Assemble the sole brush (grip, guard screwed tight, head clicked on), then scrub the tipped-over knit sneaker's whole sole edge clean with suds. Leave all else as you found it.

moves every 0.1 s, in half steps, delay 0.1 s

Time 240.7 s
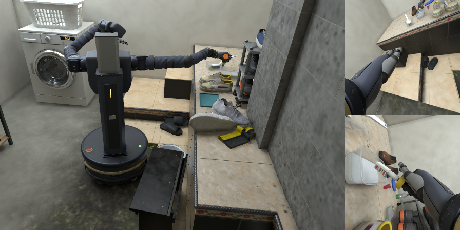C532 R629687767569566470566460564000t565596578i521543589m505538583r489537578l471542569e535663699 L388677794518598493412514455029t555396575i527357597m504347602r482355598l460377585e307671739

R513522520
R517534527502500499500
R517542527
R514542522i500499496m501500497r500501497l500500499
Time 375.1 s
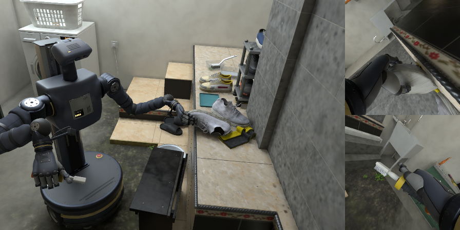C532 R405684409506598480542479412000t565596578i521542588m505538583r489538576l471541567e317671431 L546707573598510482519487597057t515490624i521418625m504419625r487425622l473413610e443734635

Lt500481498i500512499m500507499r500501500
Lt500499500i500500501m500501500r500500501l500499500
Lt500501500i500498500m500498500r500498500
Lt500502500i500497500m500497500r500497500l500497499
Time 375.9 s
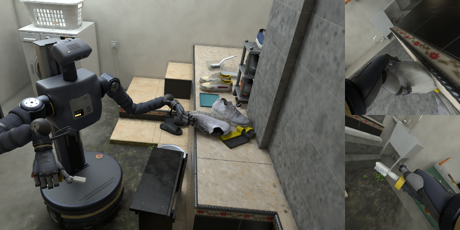C532 R405684409506598480542479412000t565596578i521542588m505538583r489538576l471541567e317671431 L546707573598510482519487597068t515496624i522412626m504413626r487419622l473409608e443734635

Lt500501500i500499500l499496498
Ll499500500
Lt500499500i500501499l499501501
Lt500499500
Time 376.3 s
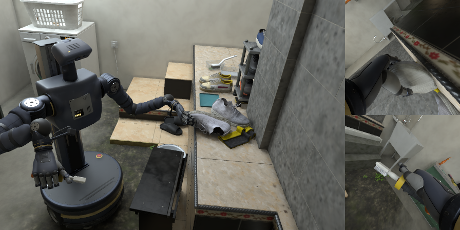C532 R405684409506598480542479412000t565596578i521542588m505538583r489538576l471541567e317671431 L546707573598510482519487597079t515501624i521406626m504407625r487406622l473405607e443734635

L496498500t500503500i500496500m500497500r500496500l500496498e497504495
L488494503t500503500e494506497
L472484504i500498500
L458476508
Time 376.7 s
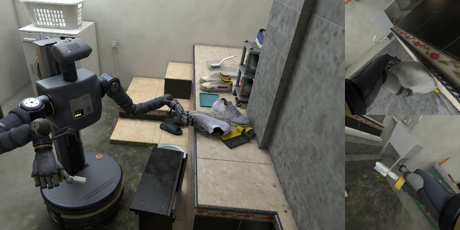C532 R405684409506598480542479412000t565596578i521542588m505538583r489538576l471541567e317671431 L545706573598510482519487597084t515503624i521403626m504404625r487403622l472403606e442734634

L461454509501500506500l500501500
L477426504504500519500
L496408500504500528500l500501501
L506404499505500529500l500501501e605418518
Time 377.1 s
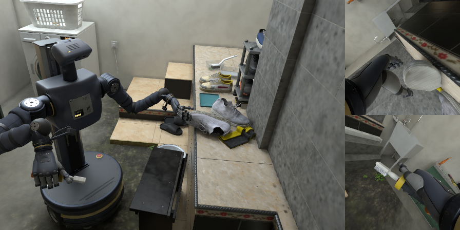C532 R405684409506598480542479412000t565596578i521542588m505538583r489538576l471541567e317671431 L538696574597517482520487597085t515503624i521403625m504404625r487402622l472403606e445731638

L509418499505500525500
L506444499503500517500l500499500
L500470493500500512500
L493486481496502509500
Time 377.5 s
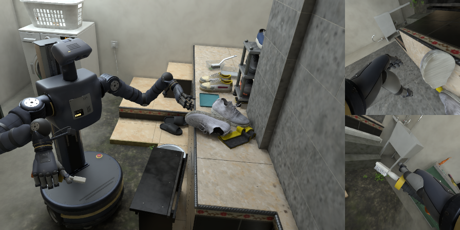C532 R405684409506598480542479412000t565596578i521542588m505538583r489538576l471541567e317671431 L539680574592534483522488597085t515503624i521403625m504404625r487402622l472404606e463715642

L483494459492508514500
L470494432488512523500
L458492411485516534500
L442492397484518544500e549468465
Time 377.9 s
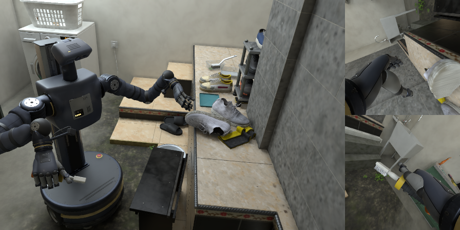C532 R405684409506598480542479412000t565596578i521542588m505538583r489538576l471541567e317671431 L535678565587544476528496596085t515503624i521403625m504404625r487402622l472404606e469710641

L434496390485516553500e553474448
L431502390489514560500e553480432
L431506390492516562500e549490414
L435506388497516562500e544498396
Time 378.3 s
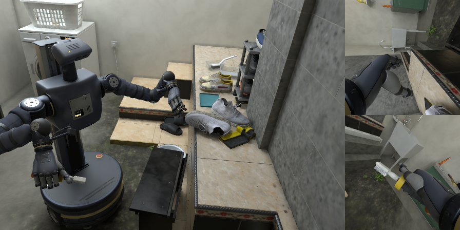C532 R405684409506598480542479412000t565596578i521542588m505538583r489538576l471541567e317671431 L521678541561570462536518592085t515503624i521403625m504404625r487402622l472404606e480703631

L435504385500514560500e536500387
L434502383503514554500e527498383
L431498385507516547500e518494381
L427494387510516541500
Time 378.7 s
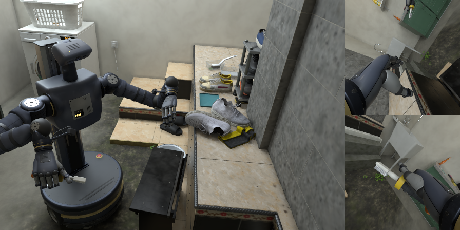C532 R405684409506598480542479412000t565596578i521542588m505538583r489538576l471541567e317671431 L505680516521588458534533588085t515503624i521403625m504404625r487402622l472404606e489702607

L424492389515514533500
L419490392518514527500
L412490396519514521500
L407490399521512516500
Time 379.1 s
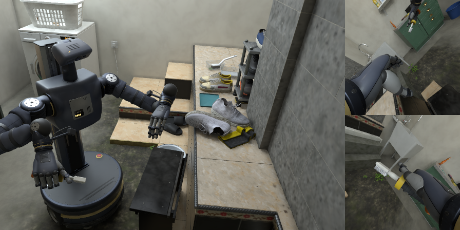C532 R405684409506598480542479412000t565596578i521542588m505538583r489538576l471541567e317671431 L487679492492595468535532588085t515503624i521403625m504404625r487402622l472404606e490697581

L408492410522510510500
L414492423524508505500
L432496442520504502500e482450437
L456498463512502500500e493460467
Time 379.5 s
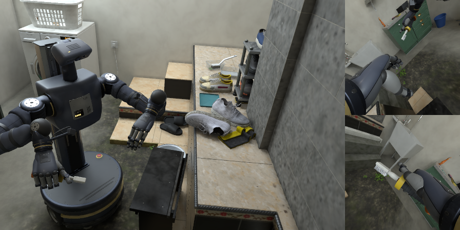C532 R405684409506598480542479412000t565596578i521542588m505538583r489538576l471541567e317671431 L467677472481597487540520590085t515503624i521403625m504404625r487402622l472404606e485688558

L478498483504500500500
L490498494502500499500
hold
hold
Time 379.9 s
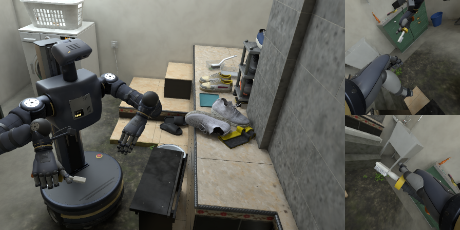C532 R405684409506598480542479412000t565596578i521542588m505538583r489538576l471541567e317671431 L461677467482598494541513590085t515503624i521403625m504404625r487402622l472404606e484682553

hold
Lt505497501i500497499m500499500
Lt532478500i501486496m500490500r500497500
Lt554451487i503473489m500474497r499485497l497493497
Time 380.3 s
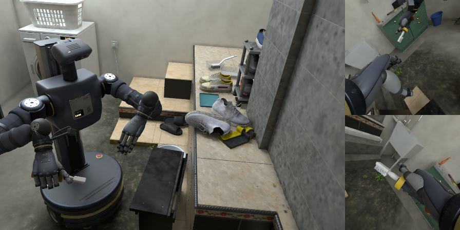C532 R405684409506598480542479412000t565596578i521542588m505538583r489538576l471541567e317671431 L461677467482598494541513590085t516503625i521403625m504403625r487402622l472404606e484682553

Lt551427468i505464480m501454484r497466487l493485491
Lt517420454i504469478m501460482r496462480l490478484
Lt487437460i503482484m501476485r497476486l491481484
Lt479465477m500490491r498490491
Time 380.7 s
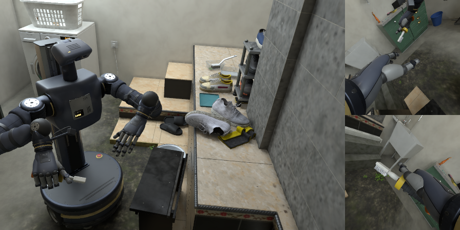C532 R405684409506598480542479412000t565596578i521542588m505538583r489538576l471541567e317671431 L461677467482598494541514590054t577431597i525365606m504359613r484370610l466391599e484682553

Lt487488492i501497496m500493493r499493493
Lt494497500l499497497
hold
Ll499498497 B500500502
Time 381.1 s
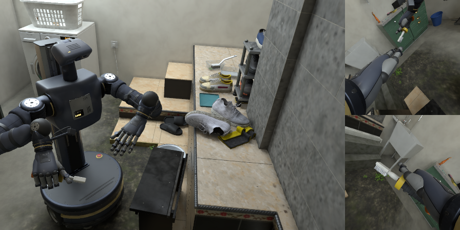C532 R405684409506598480542479412000t565596578i521542588m505538583r489538576l471541567e317671431 L461677467482598494541514590029t557397574i527357598m504347602r482356599l461380589e484682553

Ll499498497 B500500505
Lt499500500l499499498 B500500508
Lt501500500 B500500511
Lt499500500 B500500513
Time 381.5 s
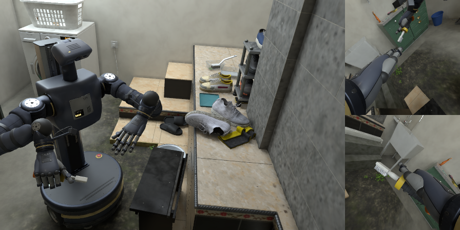C532 R407684409506598480543479412000t565596578i521542588m505538583r489538576l471541567e318671430 L462677468482598493540513591029t556396574i527357597m504346602r482355598l460377585e484682554

B500500514
Lt499500500 B500500515
B500500516
B500500517
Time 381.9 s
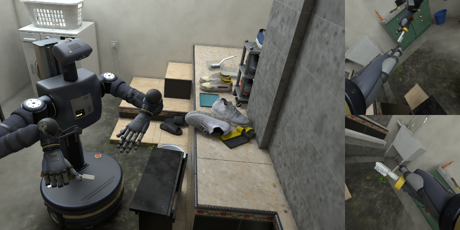C532 R413684411507598480547479414000t565596578i521542588m505538583r489538576l471541567e324671428 L466677472482598493536514592029t555396574i527357597m504346602r482355598l460377585e484682559

B500500517
B500500516
B500500515
L500500500 B500500514
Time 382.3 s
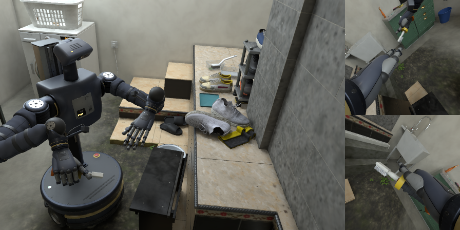C532 R421684414508598481551479417000t565596578i521542588m505538583r489538576l471541567e331671427 L470677478482598492531514594029t555396574i527357597m504346602r482355598l460377585e484682565

B500500513
B500500510
B500500508
B500500505
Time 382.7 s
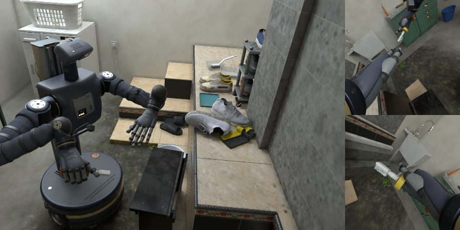C532 R427684416509598481554479419000t565596578i521542588m505538583r489538576l471541567e336671425 L474677482483598491528514595029t555396574i527357597m504346602r482355598l460377585e484682570

B500500503
hold
B500500503
B500500505
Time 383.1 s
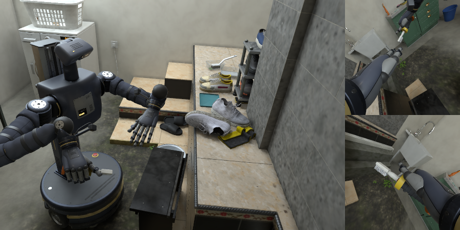C532 R428684417509598481555479419000t565596578i521542588m505538583r489538576l471541567e338671425 L474677483483598491527514595029t555396574i527357597m504346602r482355598l460377585e484683571

B500500508
B500500511
B500500513
B500500514
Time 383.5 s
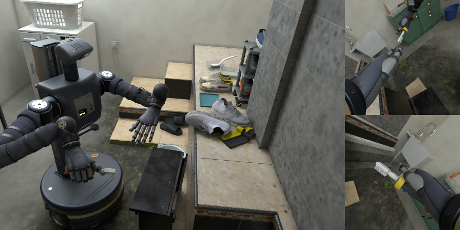C532 R432684418509598481557479420000t565596578i521542588m505538583r489538576l471541567e341671424 L476677485483598491524513596029t555396574i527357597m504346602r482355598l460377585e484682574

B500500515
B500500516
B500500517
B500500517
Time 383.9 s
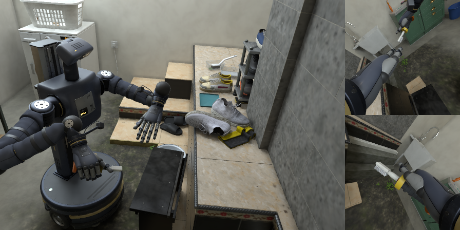C532 R438684421510598482560479423000t565596578i521542588m505538583r489538576l471541567e347671423 L480677490484598490520514597029t555396574i527357597m504346602r482355598l460377585e483682579

B500500516
B500500514
B500500513
B500500511
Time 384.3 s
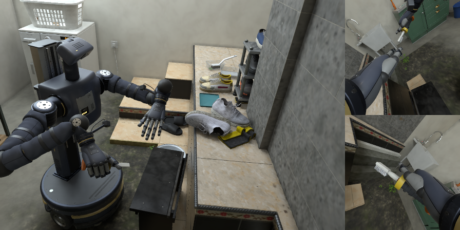C532 R445684425511598482564479426000t565596578i521542588m505538583r489538576l471541567e354671423 L483677496484598489515514598029t555396574i527357597m504346602r482355598l460377585e482682585

B500500509
B500500506
B500500504
hold
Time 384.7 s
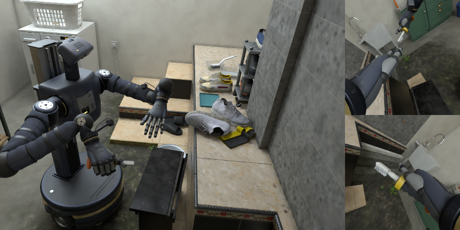C532 R449684428511598483566479428000t565596578i521542588m505538583r489538576l471541567e358671422 L485677499484598488513514598029t555396574i527357597m504346602r482355598l460377585e482682588

B500500502
B500500504
B500500508
B500500510
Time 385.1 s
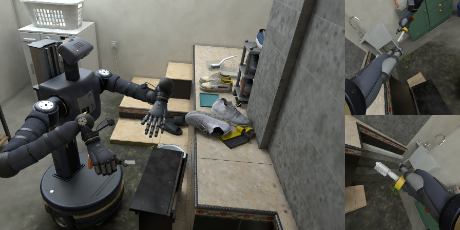C532 R450684428512598483567479428000t565596578i521542588m505538583r489538576l471541567e359671422 L485677500485598488512513598029t555396574i527357597m504346602r482355598l460377585e482682589

B500500512
B500500514
B500500515
B500500516
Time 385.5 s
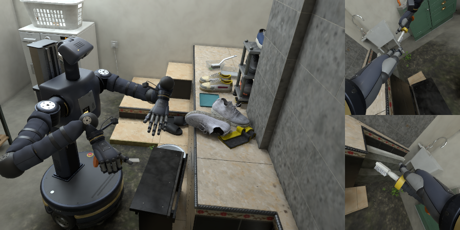C532 R455684431512598483569479431000t565596578i521542588m505538583r489538576l471541567e364671422 L488677505485598488508513599029t555396574i527357597m504346602r482355598l460377585e481682593

B500500517
B500500517
B500500516
B500500515
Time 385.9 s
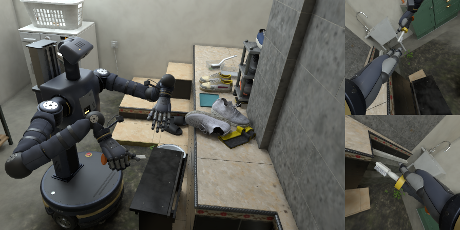C532 R461684436513598484573479435000t565596578i521542588m505538583r489538576l471541567e371671422 L490677511486598487503514599029t555396574i527357597m504346602r482355598l460377585e479682599

B500500513
B500500511
B500500510
B500500508
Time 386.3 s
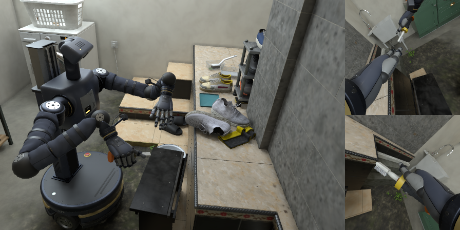C532 R466684440514598484575479438000t565596578i521542588m505538583r489538576l471541567e377671423 L492677516486598486499514599029t555396574i527357597m504346602r482355598l460377585e477682604

B500500504
hold
B500500502
B500500504
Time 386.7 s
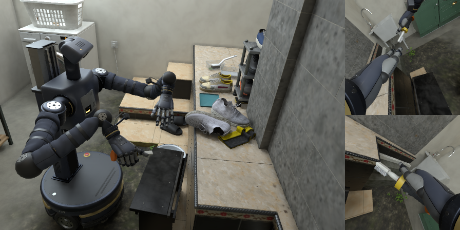C532 R468684442514598484576479439000t565596578i521542588m505538583r489538576l471541567e379671423 L493677518486598486498514599029t555396574i527357597m504346602r482355598l460377585e477683605

B500500507
B500500509
B500500511
B500500513
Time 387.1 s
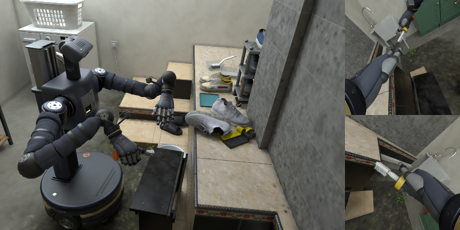C532 R470684443514598485577479440000t565596578i521542588m505538583r489538576l471541567e382671423 L494677520487598486496513599029t555396574i527357597m504346602r482355598l460377585e476682607

B500500515
B500500516
B500500517
B500500517
